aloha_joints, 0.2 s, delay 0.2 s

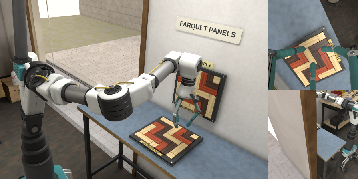R joints 131 74 -114 94 100 -99 -112, 540 -548 187, 0 0 -100, -65 76 0, 47, tips 0 -30 200, 26 15 199, -26 15 200. Torso joints 266. Base. Camera -162 -1114 797, 53 71 -46, 81 -58 5
[2.283, 1.283, -1.982, 1.636, 1.737, -1.729, -1.948, 0.27, 0.000, -0.030, 0.200, 0.026, 0.015, 0.199, -0.026, 0.015, 0.200, 0.266, 0.000, 0.000, 0.000]

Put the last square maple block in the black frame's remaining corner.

done
